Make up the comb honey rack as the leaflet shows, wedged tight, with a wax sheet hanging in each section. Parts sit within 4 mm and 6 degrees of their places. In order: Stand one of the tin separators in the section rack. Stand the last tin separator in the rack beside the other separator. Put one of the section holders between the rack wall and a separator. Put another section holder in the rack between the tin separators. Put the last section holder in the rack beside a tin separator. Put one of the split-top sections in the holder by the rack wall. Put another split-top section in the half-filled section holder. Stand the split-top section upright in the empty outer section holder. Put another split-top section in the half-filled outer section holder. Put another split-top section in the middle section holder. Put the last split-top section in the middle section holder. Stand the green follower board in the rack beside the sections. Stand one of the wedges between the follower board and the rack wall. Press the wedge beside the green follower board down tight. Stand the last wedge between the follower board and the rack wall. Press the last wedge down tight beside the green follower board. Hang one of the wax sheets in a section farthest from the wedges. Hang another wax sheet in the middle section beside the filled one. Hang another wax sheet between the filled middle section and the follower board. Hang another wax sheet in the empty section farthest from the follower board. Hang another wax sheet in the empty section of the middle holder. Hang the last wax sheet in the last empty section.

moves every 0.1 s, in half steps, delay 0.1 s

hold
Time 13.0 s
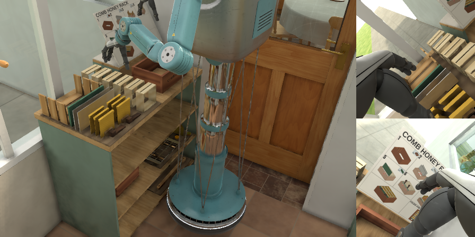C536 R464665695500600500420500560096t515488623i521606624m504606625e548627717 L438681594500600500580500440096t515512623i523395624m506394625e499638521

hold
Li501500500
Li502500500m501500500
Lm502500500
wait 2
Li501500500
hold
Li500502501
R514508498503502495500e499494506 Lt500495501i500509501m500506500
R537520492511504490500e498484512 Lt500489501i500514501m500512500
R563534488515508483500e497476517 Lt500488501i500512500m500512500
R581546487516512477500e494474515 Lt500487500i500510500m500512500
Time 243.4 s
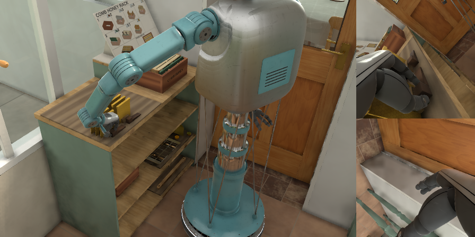C536 R624796640554552434563527573096t515488623i521606624m504606625e608695660 L432751565497597525449521416011t516472624i515435626m506457574e456652524

Lt500497499i500504499m500500499
Lt500492498i501508497m500500497
Lt501488497i502512496
Lt501488497m500500497
Lt501487496m500500497
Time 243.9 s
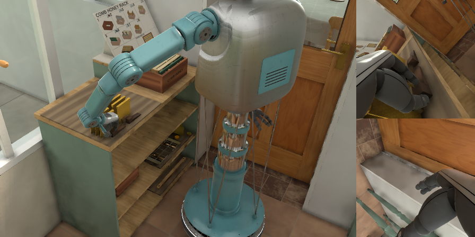C536 R624796640554552434563527573096t515488623i521606624m504606625e608695660 L432751565497597525449520416010t515471624i516437625m506457572e456652524

Li501511497m500500497
Lm500500497
hold
Lm500500497
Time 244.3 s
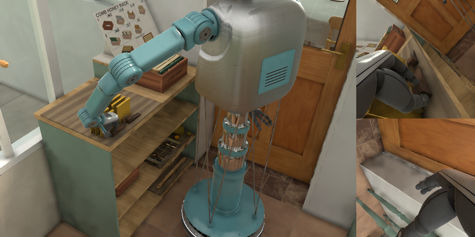C536 R624796640554552434563527573096t515488623i521606624m504606625e608695660 L432751565497597525449520416009t516470624i515436625m506456568e456652524

Le491494510
Lt500489497m500500497
L498500500e492492511
Le492494511
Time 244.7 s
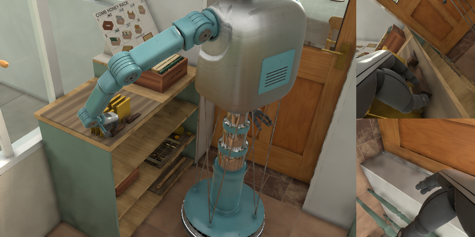C536 R624796640554552434563527573096t515488623i521606624m504606625e608695660 L432751565497597525449521416009t516470624i515436625m506456565e455651525

L498498500m500499498
L500482500
L502458500
L500432500
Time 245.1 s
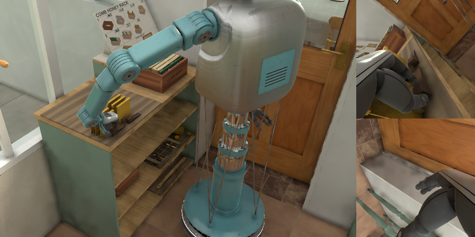C536 R624796640554552434563527573096t515488623i521606624m504606625e608695660 L432750565497597525449521416009t515470624i515436625m506456563e454649526

L500410500
L506398509501502504500
L513398520499506508500
L525418542497512517500
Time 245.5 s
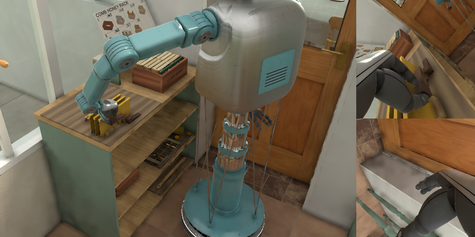C536 R624796640554552434563527573096t515488623i521606624m504606625e608695660 L432732565496597525449519416009t515470624i515436625m506455563e455632519

L538444561496518525500
L544468570497520529500e512472486
L546484571497522531500e504484497
L544488572497522531500e494494511
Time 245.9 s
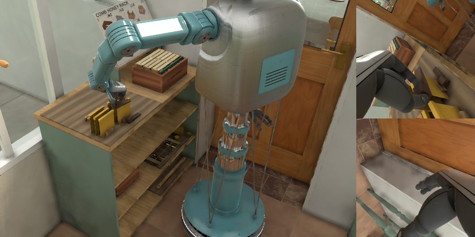C536 R624796641554552434563527573096t515488623i521606624m504606625e607695659 L439719577482596523437507422009t515470624i515436625m506455563e458619514

L546490569495520531500e489498518
L536490561496516527500e487498518
L528492544499512520500
L522496535498512514500
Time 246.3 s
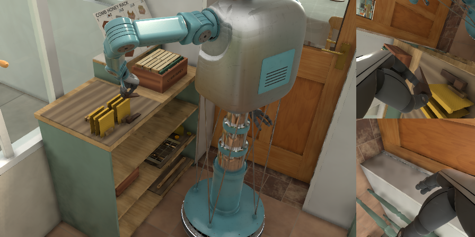C536 R624796641554552434563527573096t515488623i521606624m504606625e608695660 L447716591464590524427489432009t515470624i515436625m506455563e456618517

L522496535498510514500
L527496538498512514500
L529494542499512516500
L527494542499512520500
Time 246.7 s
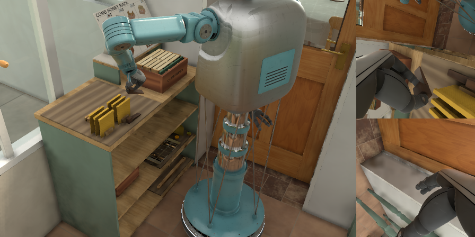C536 R624796640554552434563527573096t515488623i521606624m504606625e607695659 L452715599457586526423480439009t515470624i515436625m506455563e453619521

L528492548498514523500
L534492559496516527500
L540492568497518531500
L542490570497520533500
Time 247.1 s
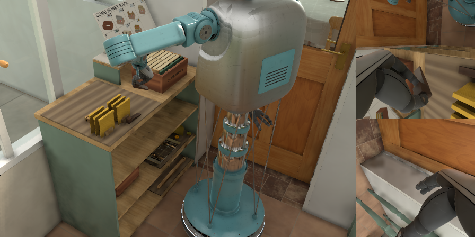C536 R624796640554552434563527573096t515488623i521606624m504606625e607695659 L458714610446579530422466448009t515470624i515436625m506455563e453636521

L544490570495520533500
L544492570495520533500
L544492570495520533500e517590590
L544492570495520533500e514568597
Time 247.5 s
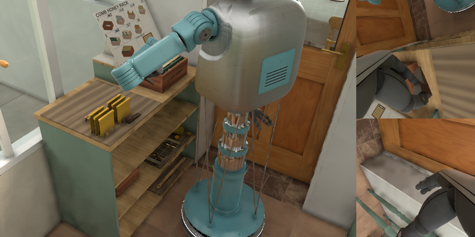C536 R624796640554552434563527573096t515488623i521606624m504606625e607695659 L466711625433565537426446460009t515470624i515436625m506455563e458664534

R500500500 L542490570495520531500
L542490568495520531500
L544492568495520531500e511520602
L543492566497520529500e478468615
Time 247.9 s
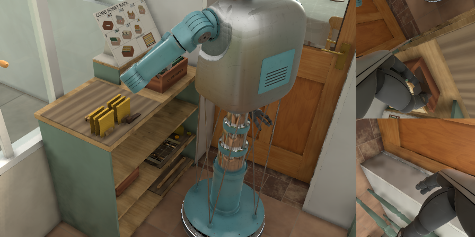C536 R624796640554552434563527573096t515488623i521606624m504606625e608695660 L475708641426549546436428473009t515470624i515436625m506455563e462677555

L539492564497520529500e468436623
L537494565495518529500e484434624
L539494566495520531500e505444619
L539496566495520531500e522454608
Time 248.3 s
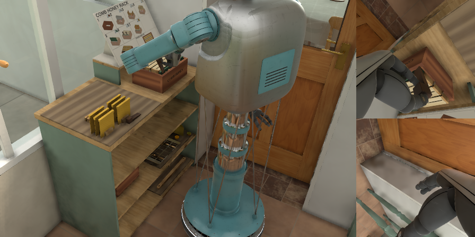C536 R624795640554552434563527573096t515488623i521606624m504606625e608695660 L484706656423533555451414483009t515470624i515436625m506455563e458668580

L537502563495518529500e531464592
L531506552496516523500e532474570
L522508535496512515500e524482547
L511506516499506506500e512490522
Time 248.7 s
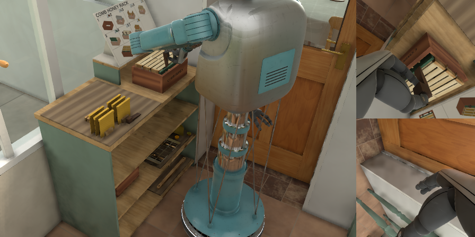C536 R624796640554552434563527573096t515488623i521606624m504606625e607695659 L491706669426518565469405492009t515470624i515436625m506455563e464660600

hold
hold
L500506498500500500500e499494504
L500510498502500502500e502488512
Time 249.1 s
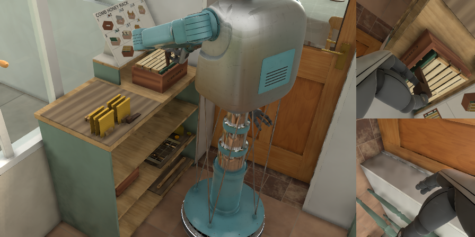C536 R624796640554552434563527573096t515488623i521606624m504606625e607695659 L493706671427516566472404493009t515470624i515436625m506455563e466658603

L498512500503500504500e502484514
L498512500e504484513
L500514498e504488512
L498514498500498500500e503494508
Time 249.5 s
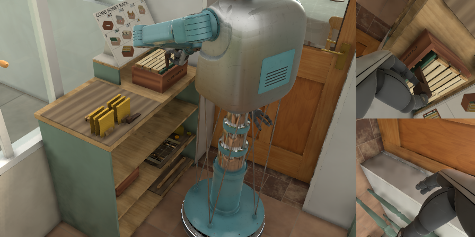C536 R624796640554552434563527573096t515488623i521606624m504606625e608695660 L493709671427514567474404491009t515470624i515436625m506455563e466655606

L496514501e503498506
L496514503500500500500e503498504
L498512502e503498504
L500510500e503498504
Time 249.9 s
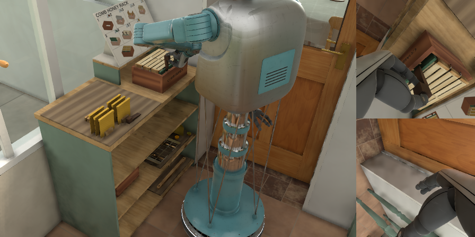C536 R624796640554552434563527573096t515488623i521606624m504606625e608695660 L492712671426514566474404491009t515470624i515436625m506455563e466654607

L499508496e500496502
L499504494e500496502
L502504498496500503500
L505504503494500503500
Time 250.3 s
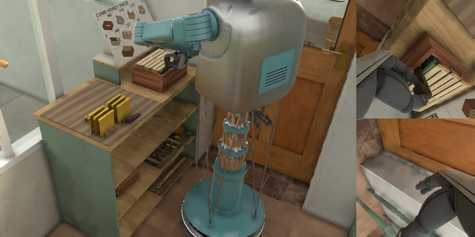C536 R624796640554552434563527573096t515488623i521606624m504606625e607695660 L492713671426514566474404491009t515470624i515436625m506455563e467654608

L505504507493500505500
L503506508491500506500
L503506506491500506500
L503504506492500503500
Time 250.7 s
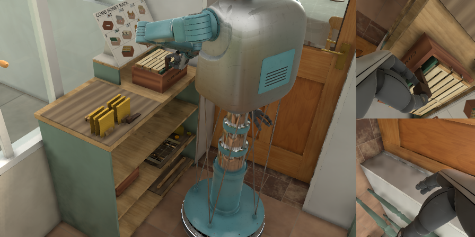C536 R624796640554552434563527573096t515488623i521606624m504606625e608695660 L493715672426515566477403496009t515470624i515436625m506455563e469654610

hold
L500502502
hold
L500500500
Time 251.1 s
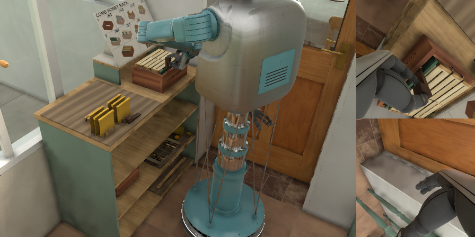C536 R624796640554552434563527573096t515488623i521606624m504606625e608695660 L493715673426516565479402500009t515470624i515436625m506455563e470654611

L500500500500500502500
L501506504497498505500
L503512506493498505500
L503516508493496505500
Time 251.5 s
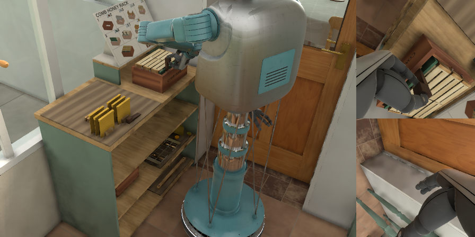C536 R624796640554552434563527573096t515488623i521606624m504606625e608695660 L493716673425515565480402500009t515470624i515436625m506455563e471654612

L504520510493496507500
L501526508493498505500
L499526506494500503500t501492498i502509497
L498516502t500497499i500503499
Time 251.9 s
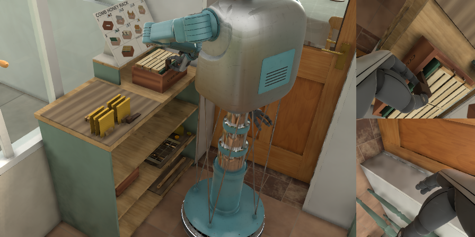C536 R624796640554552434563527573096t515488623i521606624m504606625e608695660 L493720675423515562485401505009t515470624i515436625m506455563e476657614

L500506500t500501500i500499500
Lt500501500i500499500
Lt500501500i500498500
Lt500502500i500498500
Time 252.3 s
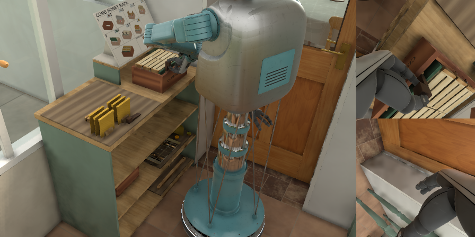C536 R624796640554552434563527573096t515488623i521606624m504606625e608695660 L493722675423516562485401506012t515472624i515435625m506455563e477658614

Lt500506500i500494500m500500502
Lt500507500i500493500m500501506
Lt500506500i500494500
Lm500500506
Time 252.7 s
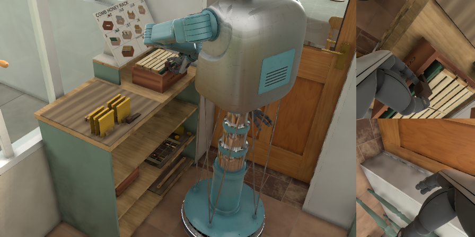C536 R624796640554552434563527573096t515488623i521606624m504606625e608695660 L493722675423516562485401506019t515477624i515429625m506456565e477658614

L502500500m500500506
L509498494m500500505
L517498491498500500500
L517498491495498497500
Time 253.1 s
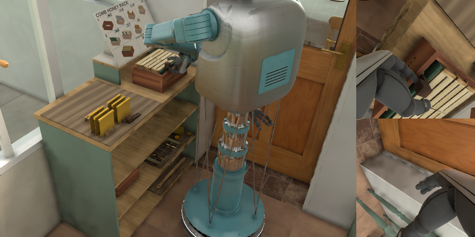C536 R624796640554552434563527573096t515488623i521606624m504606625e608695660 L494722675423516562485401506024t515480624i515426625m506456573e477658615

L512500496493496493500m500500501
L504500499492494491500
L500500502490494489500
L498500502490492489500
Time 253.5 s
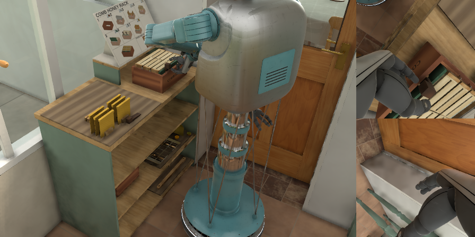C536 R624796640554552434563527573096t515488623i521606624m504606625e608695660 L496722673422521559481402510024t515480624i515426625m506457574e478658615

L499502504490492489500e501490506
L499502504490494489500
L499502504490494489500
L498502502490494489500
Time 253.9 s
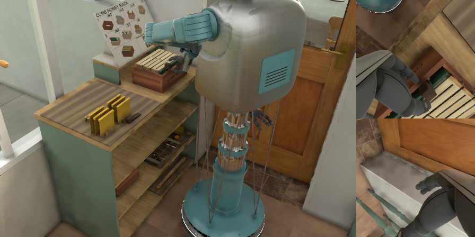C536 R624796640554552434563527573096t515488623i521606624m504606625e607695660 L496723674422532553473405516024t515480624i515426625m506457574e478657616

L500500502490494489500
hold
hold
hold
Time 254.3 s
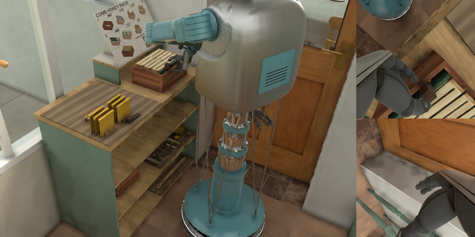C536 R624796640554552434563527573096t515488623i521606624m504606625e607695660 L496723674422540548466408521024t515480624i515426625m506457574e478656616

L498514500
L498526500
L498532500
L498532502
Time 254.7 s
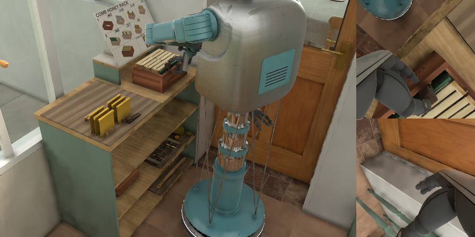C536 R624796640554552434563527573096t515488623i521606624m504606625e607695660 L496726674422540548466408521024t515480624i515426625m506457574e478658616

L498530502
L500526500
L500522500
L500518498
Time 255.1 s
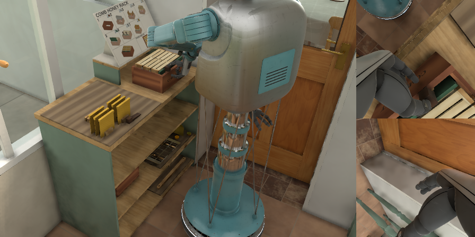C536 R624796640554552434563527573096t515488623i521606624m504606625e607695660 L496732675422540548466408521026t515482624i515426625m506457574e481661615

L498514498t501495500
Lt501491500
Lt501488500
Lt501486500
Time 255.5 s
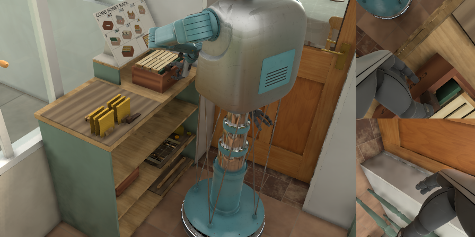C536 R624796640554552434563527573096t515488623i521606624m504606625e607695659 L496734674422539548467408520033t515489625i515426625m506457574e481662615

Lt501484499
Lt501483499
Lt501482499
Lt502481498
Lt502480498
Lt502479497
Lt502478497
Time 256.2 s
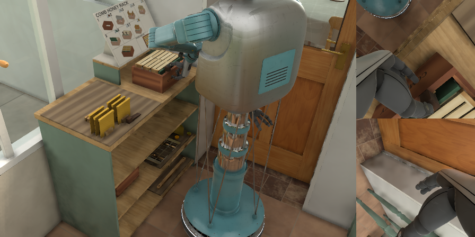C536 R624796640554552434563527573096t515488623i521606624m504606625e607695659 L496733675421539548467408520030t515487625i515426625m506457574e481662615

Lt502477497
L501496496t502476496
L505478493t502475496
L509462492
L513450492
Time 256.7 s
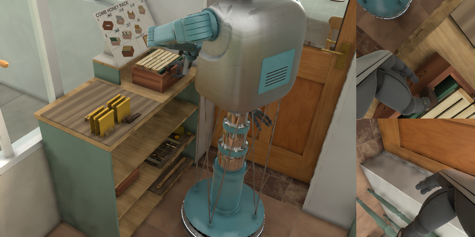C536 R624796640554552434563527573096t515488623i521606624m504606625e607695660 L496730674422539548466408521016t516472624i515426625m506457574e480660615

L507448495t500501500
L502456498t498514502
L500472500t498516503
L500488500t499512502
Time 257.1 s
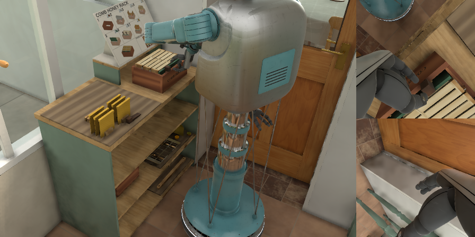C536 R624796640554552434563527573096t515488623i521606624m504606625e608695660 L498720673422540548466408521015t516471623i515426625m506457574e477656616

hold
Lt500503500
L500498500
L500478500
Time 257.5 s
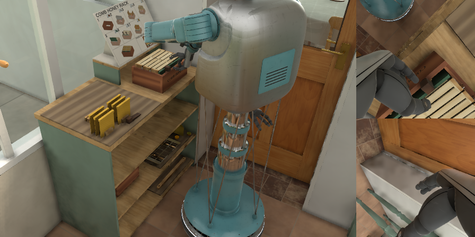C536 R624796640554552434563527573096t515488623i521606624m504606625e607695660 L498719673422540548466408521024t515480624i515426625m506457574e477655616

L500452500
L500440500e487464508
L500440502
L500460502
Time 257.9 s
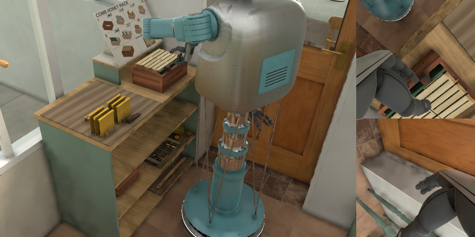C536 R624796640554552434563527573096t515488623i521606624m504606625e608695660 L498709673422540548466408521024t515481624i515426625m506457574e475651617

hold
hold
hold
L500500500
R500504500 L500498500
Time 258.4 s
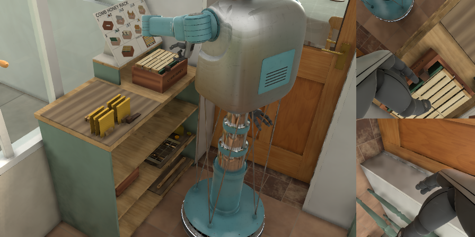C536 R624796640554552434563527573096t515488623i521606624m504606625e608695660 L498706673422540548466408521024t515481624i515426625m506457574e474648617

R500512500e498512498 Le496506503
R500522498e501524504 Le494512503
R500530500e501532508 Le491518506
R500532500e499534508 Le491518508
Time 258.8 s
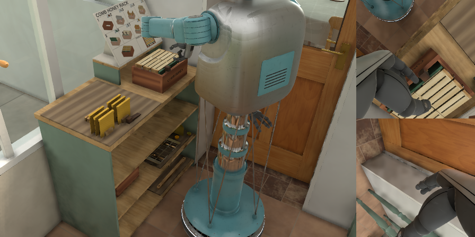C536 R624799640554552434563527573096t515488623i521606624m504606625e607697660 L498706673422540548466408521024t515481624i515426625m506457574e474649618

R500532500e499532508 Le493518507
R500528500e499530506 L500500498e493516505
R500522500e501522504 L500500500e495512505
R500512502e500512502 L500502500e499508504
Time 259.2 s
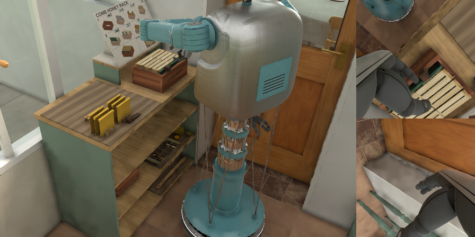C536 R624805640554552434563527573096t515488623i521606624m504606625e607704661 L498706673422540548466408521024t515481624i515426625m506457574e472653619

Re500504502
L500500500
hold
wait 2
L492500487503494493500t500499500
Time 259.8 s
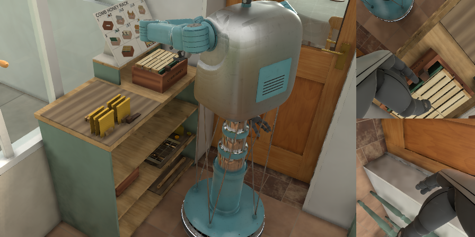C536 R624806641554552434563527573096t515488623i521606624m504606625e607706662 L498706673422540548466408521024t515481624i515426625m506457574e471654619

L483500472506488485500t501492499i501507499m500500499
L473498458507482479500t500498500i500501500m499500500
L468498451508478476500t500495500i500505500m500500499
L465498449510476474500t501486497i501513497m500500497
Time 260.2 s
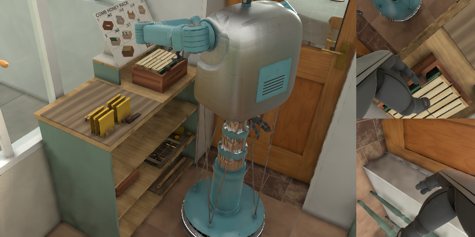C536 R624806640554552434563527573096t515488623i521606624m504606625e607706662 L495706667422546543456411515018t515476624i516429625m506457574e465655614

L465498447510476472500t500499500i500502500m500500501
L463498445510476472500t499505501i499495501
L463498445510476474500t499509502i499492502m500500502
L465498447510476474500
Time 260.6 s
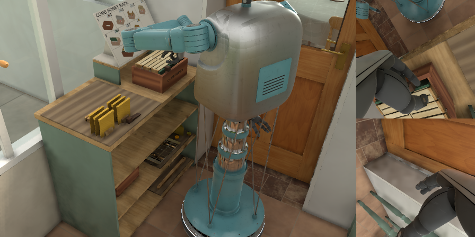C536 R624806640554552434563527573096t515488623i521606624m504606625e607706662 L487706656426558534438422499013t515473624i516432625m506457574e454657598

L465498447508476472500
L463498447508476472500e466490402
L463498445510476472500
L463498445510476474500
